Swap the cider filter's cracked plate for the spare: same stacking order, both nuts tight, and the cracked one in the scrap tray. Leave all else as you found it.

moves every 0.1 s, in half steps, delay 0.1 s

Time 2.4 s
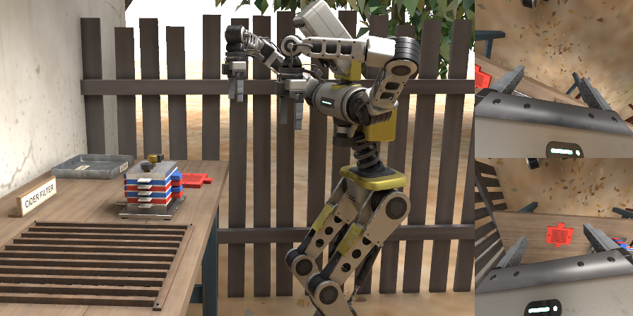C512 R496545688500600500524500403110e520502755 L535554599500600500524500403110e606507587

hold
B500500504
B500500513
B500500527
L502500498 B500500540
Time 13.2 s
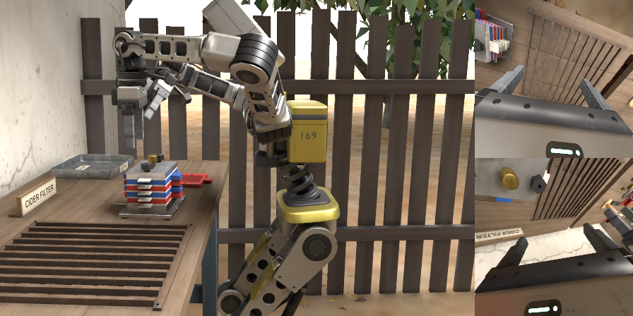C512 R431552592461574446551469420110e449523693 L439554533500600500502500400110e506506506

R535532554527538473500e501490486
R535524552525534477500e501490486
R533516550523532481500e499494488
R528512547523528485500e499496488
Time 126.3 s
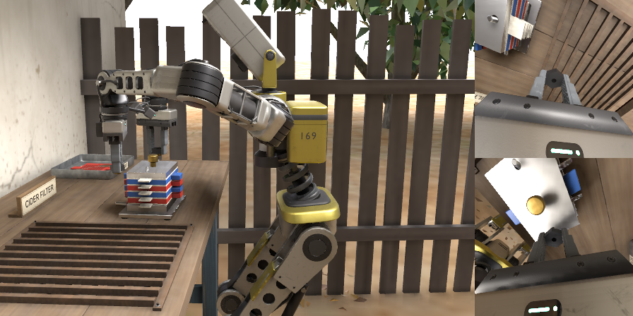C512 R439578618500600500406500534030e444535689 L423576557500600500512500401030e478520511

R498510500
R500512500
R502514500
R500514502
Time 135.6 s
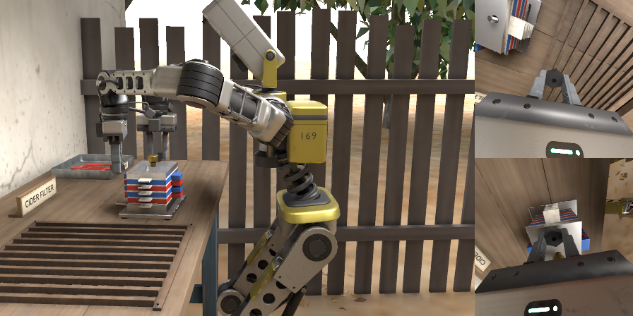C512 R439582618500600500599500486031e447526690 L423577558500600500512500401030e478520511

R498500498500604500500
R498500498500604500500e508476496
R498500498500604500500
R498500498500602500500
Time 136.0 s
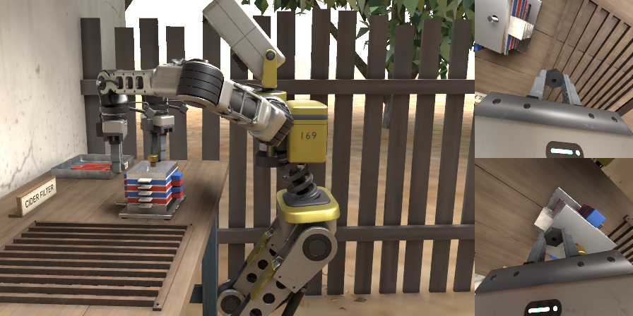C512 R439582618500600500560500420031e448521690 L423576558500600500512500401030e478520511

R498500498500602500500e510476496
R498500498500604500500
R496500498500604500500
R496500500500604500500e512474493
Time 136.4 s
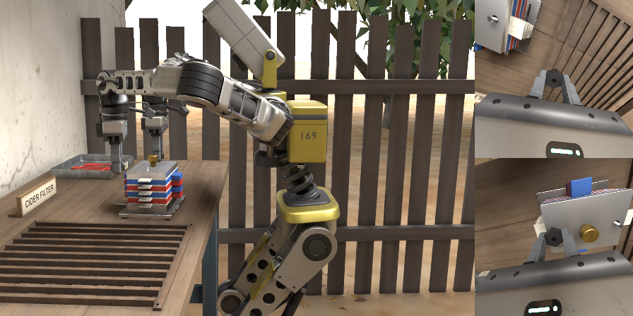C512 R439582618500600500487500401031e450517689 L423577558500600500512500401030e478520511

R498500500500604500500
R498500500500604500500
R498500500500602500500e515472489
R498500500500602500500
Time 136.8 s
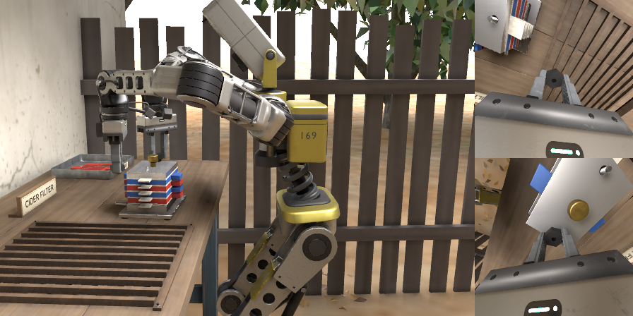C512 R439582618500600500420500439031e453511687 L423577557500600500512500401030e478520511

R498500500500580500514
R498500500500538500500
R500500500500510500500
hold
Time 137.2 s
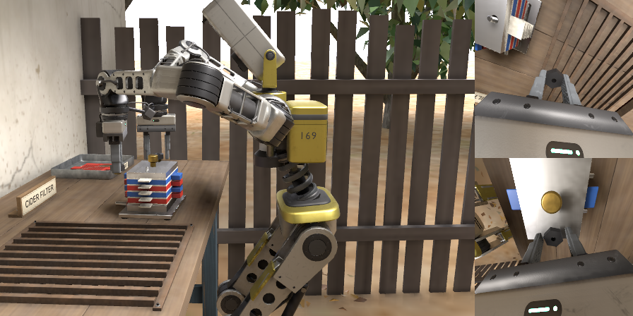C512 R439582618500600500400500491045e455507686 L423577558500600500512500401030e478520511

hold
hold
R500500500500454500500
R500500500500408500500e486522509
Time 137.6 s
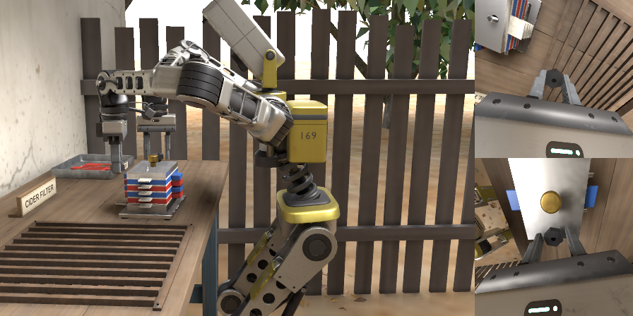C512 R439582618500600500401500487045e455507686 L423577557500600500512500401030e478520511

R500502500500394500500
R500500500500394500500
R500500500500392500500e488526509
R500500500500392500500
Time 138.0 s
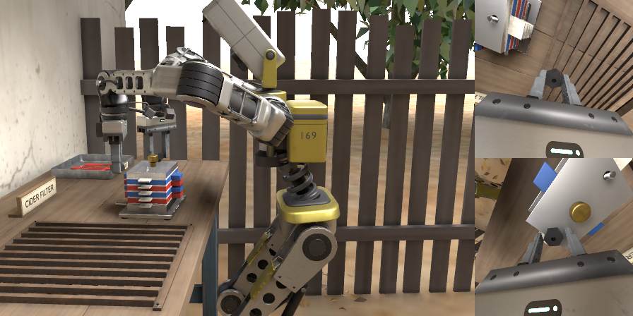C512 R439582618500600500441500419045e452513688 L423577557500600500512500401030e478520511

R500500500500392500500
R500500500500392500500e490522504
R500500500500392500500
R500500500500392500500
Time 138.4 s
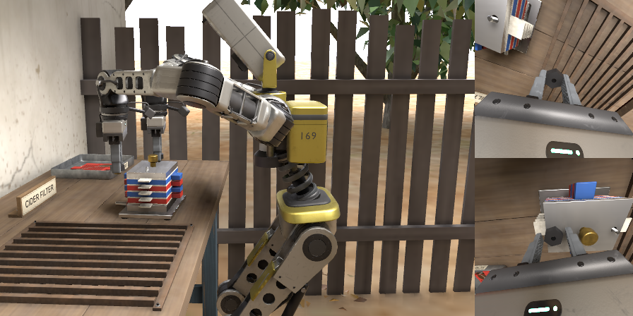C512 R439582618500600500519500402045e450518689 L423577558500600500512500401030e478520511

R498500502500394500500e492520502
R500500500500394500500
R502500500500392500500
R500502500500392500500e494518500
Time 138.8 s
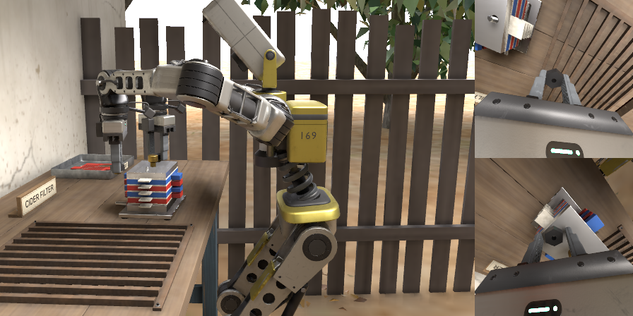C512 R439582618500600500584500446045e448523690 L423577558500600500512500401030e478520511

R500500500500392502500
R500500500500392502500
R500500500500392500500
R500500500502392500500e496514498
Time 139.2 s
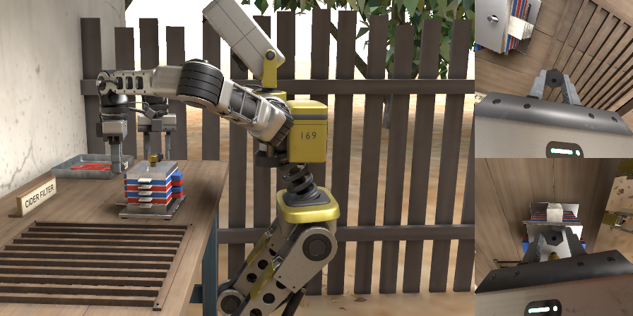C512 R439582618500600500597500525045e446528690 L423577557500600500512500401030e478520511

R500500500500392500500
R500500500500392500500
R500500500500394500500e498510500
R500500498500394500500
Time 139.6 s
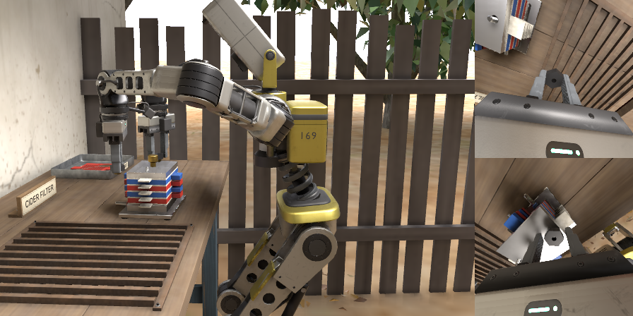C512 R439582618500600500548500588045e445532690 L423577558500600500512500401030e478520511

R500500500500392500500
R500502500500392500500e496514496
R500500500500392500500
R500500500500400500500
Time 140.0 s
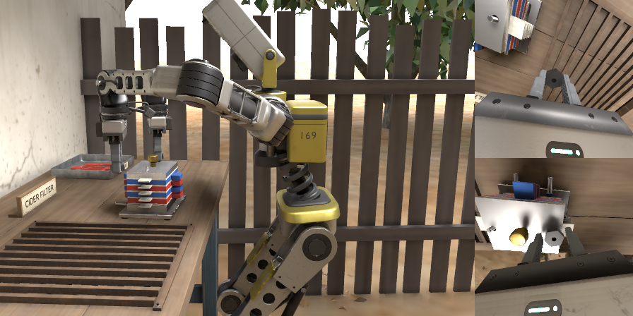C512 R439582618500600500469500595045e445535690 L423576558500600500512500401030e478520511

R500500500500438500500
R500500500500478502500
hold
R500500500500500500500
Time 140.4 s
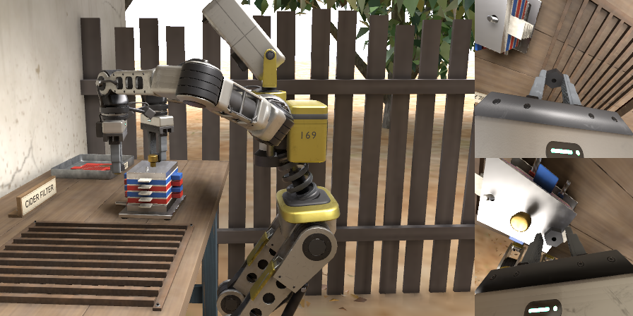C512 R439582618500600500435500576045e444537689 L423577557500600500512500401030e478520511

hold
R500500500500500500460
R500500500500500500460
R500500500500500500469
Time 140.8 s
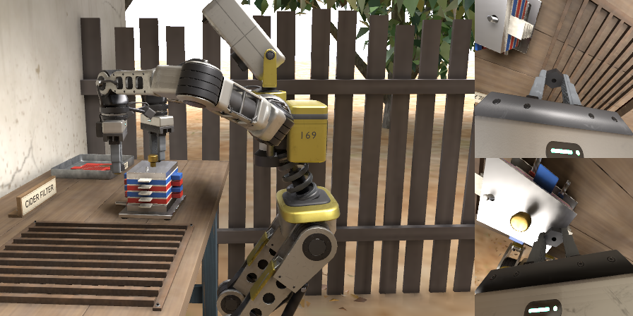C512 R439582618500600500435500576031e444537689 L423577557500600500512500401030e478520511

hold
R500500500500526500500e502490502
R500500500500568500500
R500500500500598500500
R500500500500606500500e504484504
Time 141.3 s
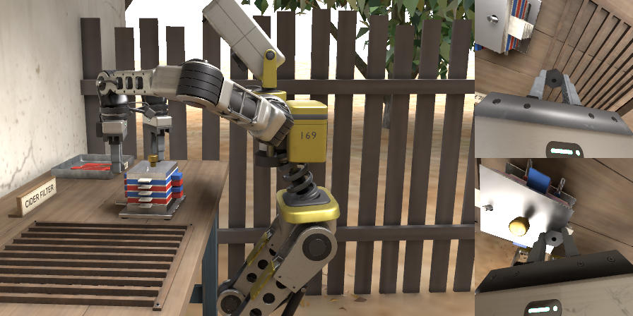C512 R439582618500600500455500589031e444535690 L423577557500600500512500401030e478520511

R500500500500608500500
R500500500500608500500
R500500498500608500500
R500500498500608500500e504482502
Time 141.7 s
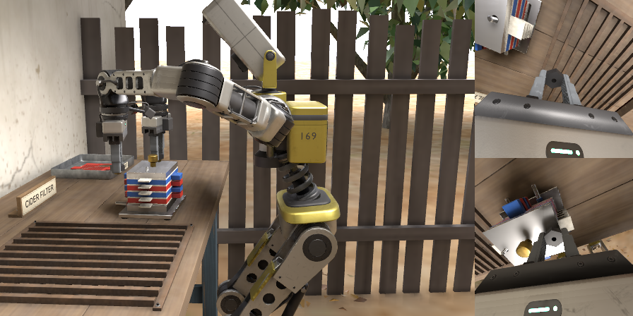C512 R439582618500600500534500594031e445532690 L423577558500600500512500401030e478520511

R500500498500608500500
R500500498500608500500
R500500498500608500500e504484498
R500500498500608502500
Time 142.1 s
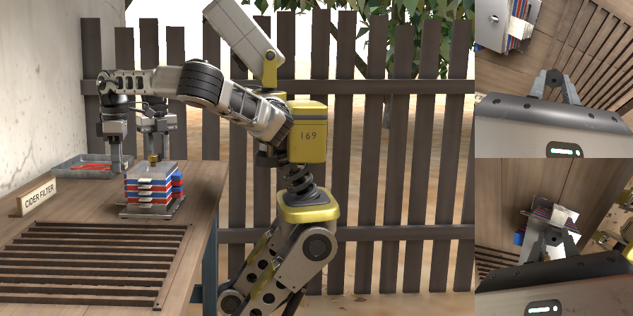C512 R439582618500600500592500539031e446529690 L423576558500600500512500401030e478520511

R500500498500608502500e506478498
R498500498500608502500
R498500498500608502500
R498500498500608502500e508476496
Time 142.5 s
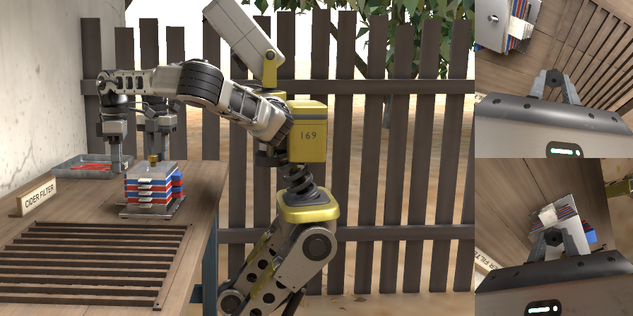C512 R439582618500600500591500459031e447525690 L423576558500600500512500401030e478520511

R498500498500608502500
R498500498500608500500
R498500498500608500500e510474494
R498500498500608500500
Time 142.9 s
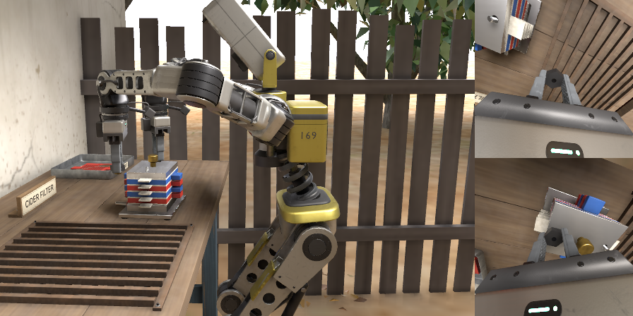C512 R439582618500600500533500405031e449521690 L423577558500600500512500401030e478520511

R496500498500608500500
R496500500500608500500e512474491
R496500500500608500500
R498500500500608500500
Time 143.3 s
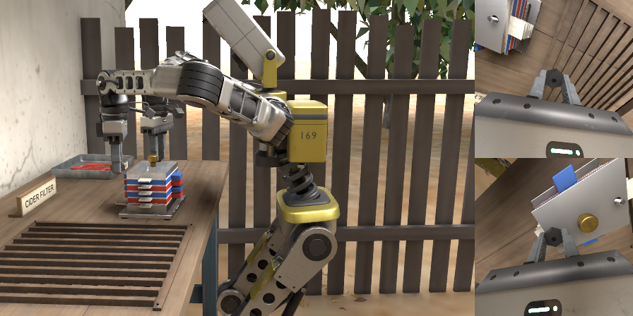C512 R439582618500600500453500412031e451515688 L423577558500600500512500401030e478520511

R498500500500608500500e515472489
R498500500500608500500
R498500500500584500514
R498500500500540500500
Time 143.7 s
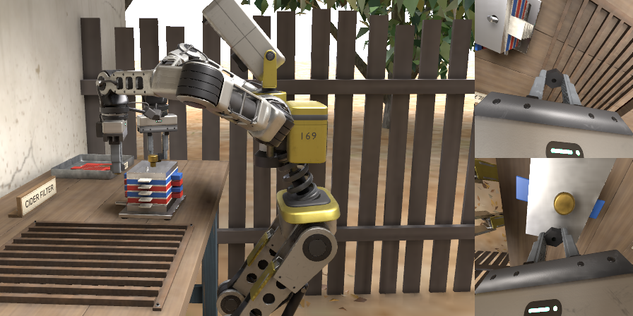C512 R439582618500600500403500474031e454509686 L423577557500600500512500401030e478520511

R498500500500510500500
hold
hold
hold
R500500500500456500500
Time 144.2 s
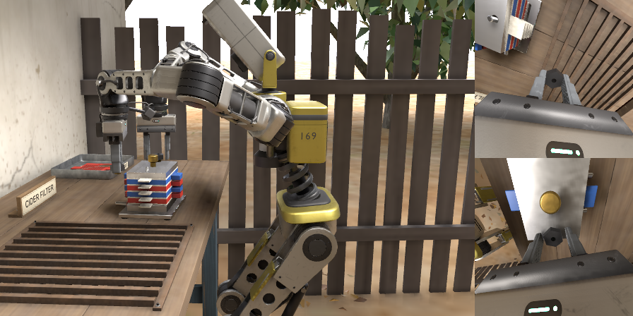C512 R439582618500600500400500492045e455508686 L423577558500600500512500401030e478520511

R500500500500410500500e488520507
R500502502500394500500
R500500500500394500500
R500500500502394500500e486526507
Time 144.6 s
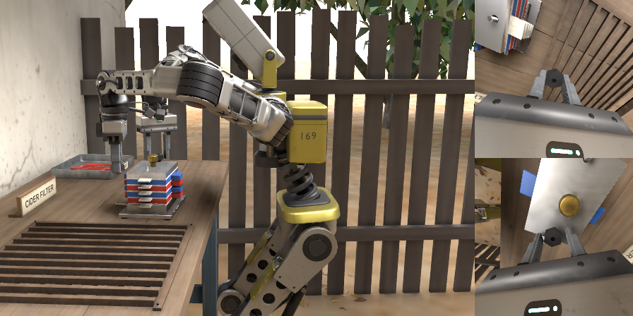C512 R439582618500600500419500442045e453512688 L423577557500600500512500401030e478520511

R500500500502394500500
R500500500500394500500e490522506
R500500500500394500500
R500500500500394500500
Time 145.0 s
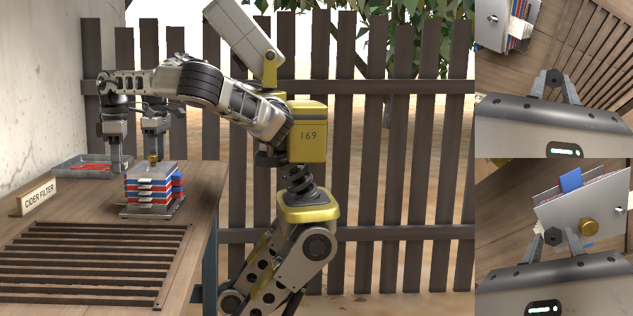C512 R439582618500600500486500401045e450518689 L423577557500600500512500401030e478520511

R500500500500394500500e492520504
R500500500500394500500
R500500500500394500500
R500502500500394500500e494518500
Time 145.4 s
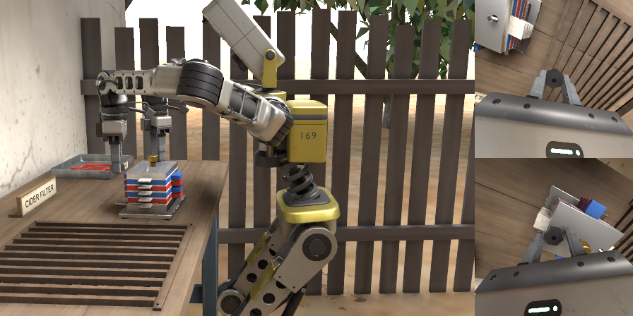C512 R439582618500600500562500421045e448523690 L423576557500600500512500401030e478520511

R500502500500394500500
R502500500500392500500
R500500500502394500500e496514502
R500500500500394500500
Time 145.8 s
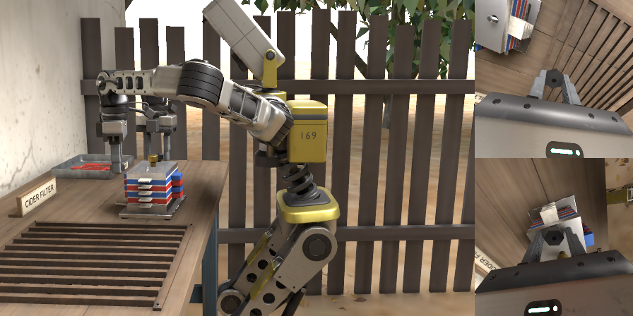C512 R439582618500600500600500490045e446527690 L423577557500600500512500401030e478520511

R500500500500394500500
R500500500500394502500e496514500
R500500500500394500500
R500500500500392500500
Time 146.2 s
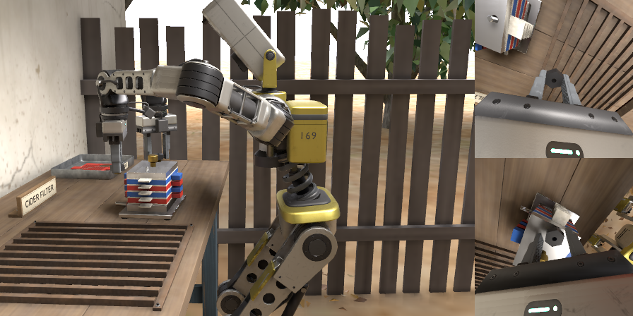C512 R439582618500600500576500565045e446531690 L423576558500600500512500401030e478520511

R500500500500392500500e498510498
R500500500500394500500
R500500500500394500500
R500500500500394500500
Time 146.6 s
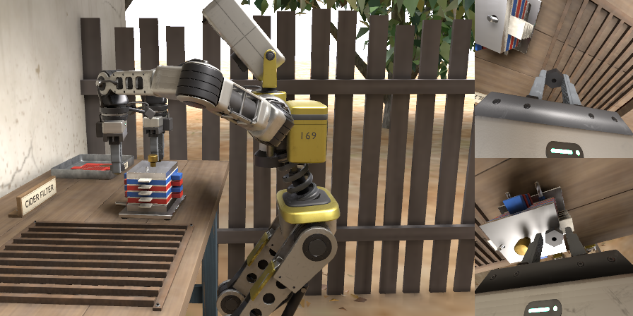C512 R439582618500600500505500600045e445534690 L423577557500600500512500401030e478520511

R500500500500402500500e498508498
R500500500500438500500
R500500500
hold
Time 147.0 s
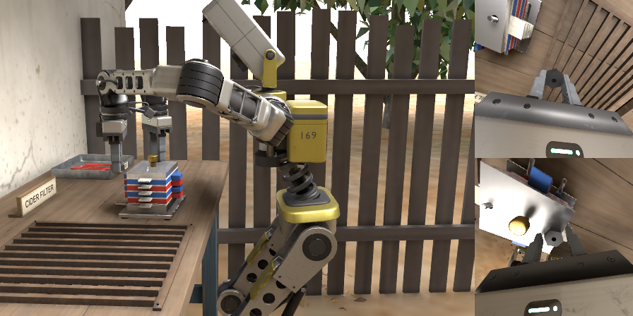C512 R439582618500600500442500582045e444536690 L423576558500600500512500401030e478520511

hold
R500500500500500500460
R500500500500500500460
R500500500500500500469
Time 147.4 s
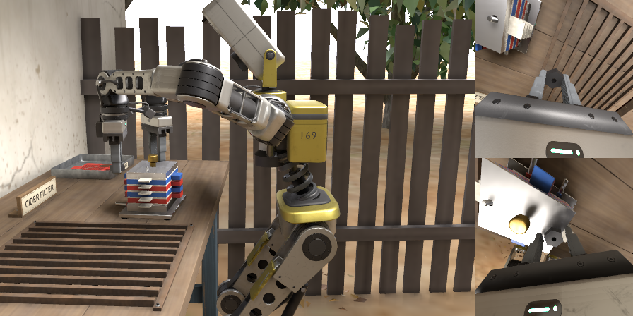C512 R439582618500600500441500581031e444536690 L423577557500600500512500401030e478520511

hold
R500500500500524500500
R500500500500568500500
R500500500500596500500e502488500
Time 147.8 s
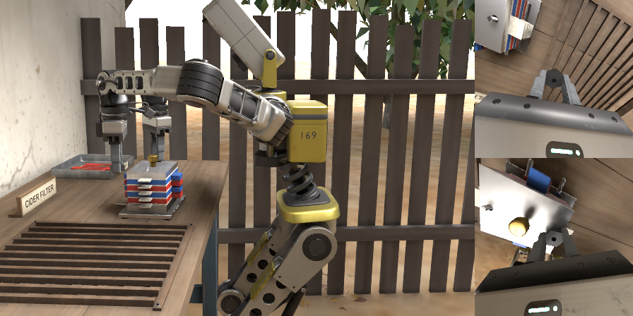C512 R439582618500600500453500588031e444536690 L423577558500600500512500401030e478520511

R500500500500604500500
R500500500500606500500
R500500500500606500500e504482500
R500500498500606500500
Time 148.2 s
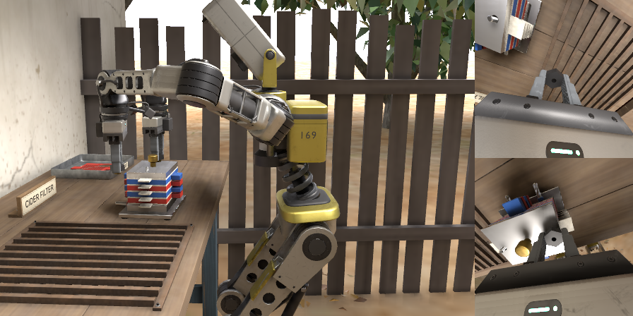C512 R439582618500600500530500595031e445534690 L423577558500600500512500401030e478519511

R500500498500608500500
R500500498500606500500e504484498
R500500498500606500500
R500500498500606500500
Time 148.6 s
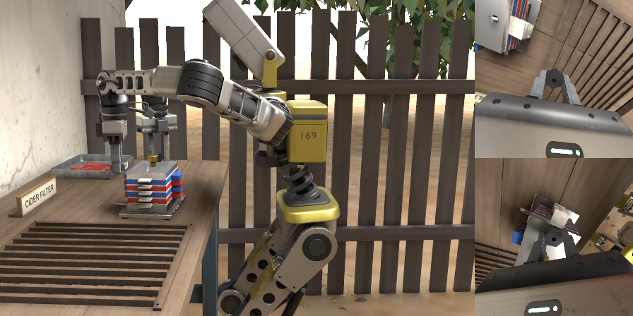C512 R439582618500600500590500544031e446530690 L423577558500600500512500401030e478520511

R500500498500606500500e506480498
R500500498500608500500
R498500496500608500500
R498500496500606500500e506480496
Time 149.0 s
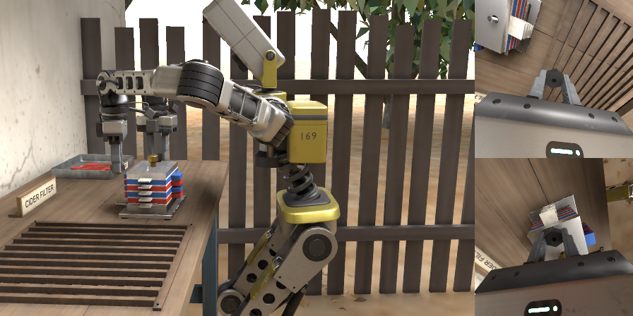C512 R439582619500600500594500465031e447526690 L423577558500600500512500401030e478520511

R498500498500606500500
R498500498500606500500
R498500498500606500500e508476496
R498500498500606500500
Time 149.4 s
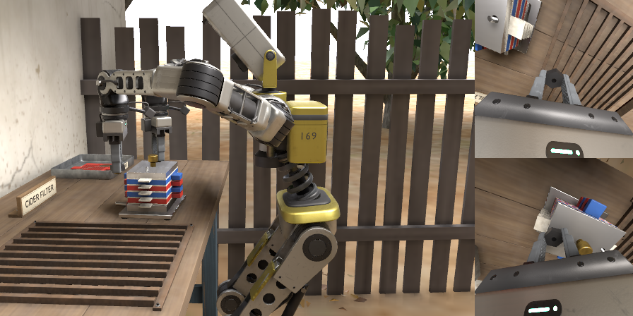C512 R439582618500600500540500409031e448522690 L423576558500600500512500401030e478520511

R496500498500606500500
R496500498500608500500e510476494
R496500498500608500500
R496500500500606500500
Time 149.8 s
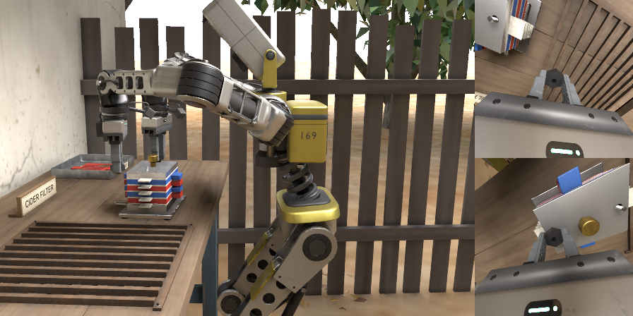C512 R439583618500600500461500408031e450517689 L423576558500600500512500401030e478520511

R496500500500606500500e514472491
R498500500500608500500
R498500500500608500500
R498500500500582500514
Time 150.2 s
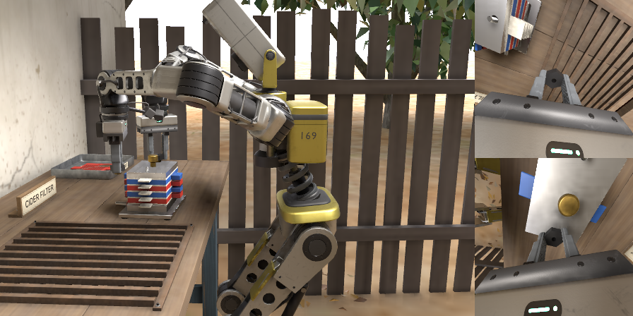C512 R439583618500600500407500464031e453511687 L423577557500600500512500401030e478520511

R498500500500538500500
R498500500500510500500
hold
hold
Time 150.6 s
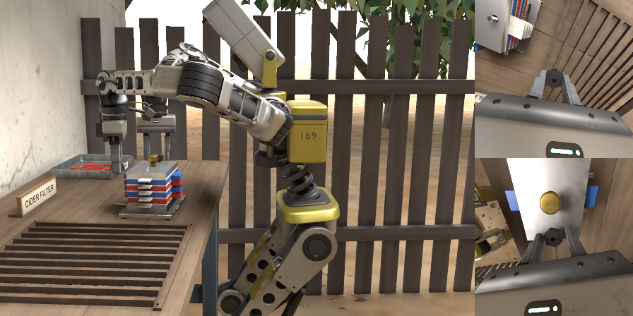C512 R439583618500600500400500491045e454509686 L423577557500600500512500401030e478520511

hold
R502500502500454500500e496506504
R502502502500408500500
R500502500500394500500
R498500500500394500500e488526507
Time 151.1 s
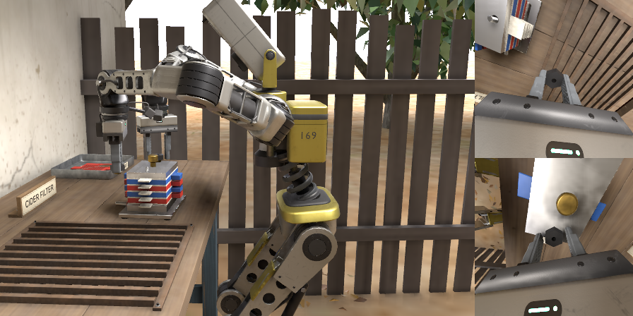C512 R439583618500600500414500449045e453511687 L423576558500600500512500401030e478520511

R500498500500394500500
R500500500500392500500
R500500500500392500500e490522502
R500500500500394500500
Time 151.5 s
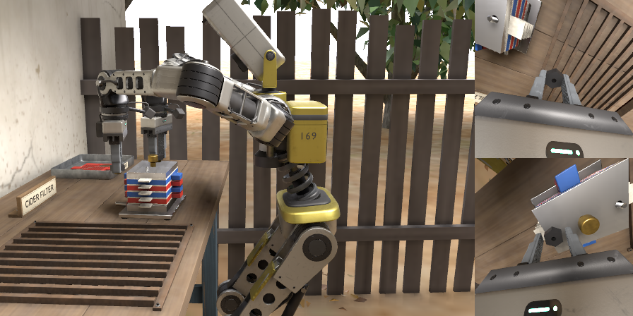C512 R439583618500600500478500403045e450518689 L423577558500600500512500401030e478520511

R500500500500394500500
R500500500500392500500e492520500
R500500500500392500500
R500500500502394500500
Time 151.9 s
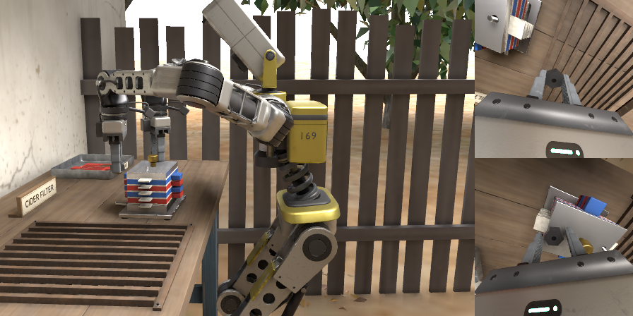C512 R439583618500600500556500417045e448522690 L423577558500600500512500401030e478520511

R500500498500394500500e494518500
R500502498500392500500
R500502500500392500500
R500500500500394500500e496514500
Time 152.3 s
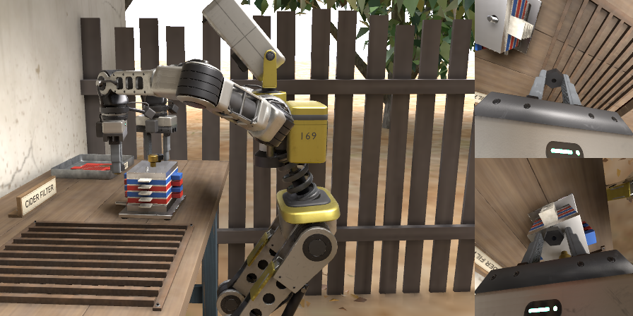C512 R439583618500600500599500483045e447527690 L423577557500600500512500401030e478520511

R500500502500394500500
R500498500500392502500
R500500500500392500500e496514500
R500500500500394500500
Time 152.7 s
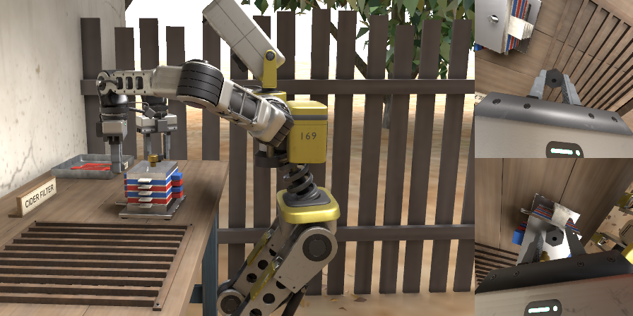C512 R439583618500600500580500560045e446531690 L423577558500600500512500401030e478520511

R500500500500394500500
R500502500500392500500e498510500
R500500500500392500500
R500500500500394500500
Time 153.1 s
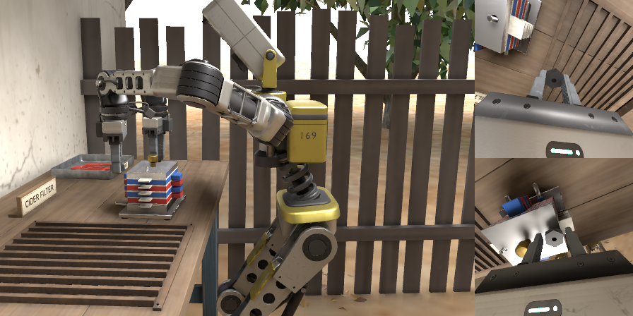C512 R439583618500600500511500599045e445533690 L423577557500600500512500401030e478520511

R500500500500394500500
R500500500500400500500
R502500500500438500500e500500500
R500500500500478500500
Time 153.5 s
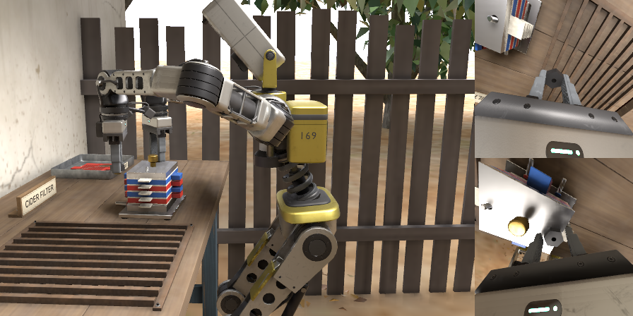C512 R439583618500600500441500581045e444537690 L423577557500600500512500401030e478520511

hold
hold
R500500500500502500460
R500500500500502500460
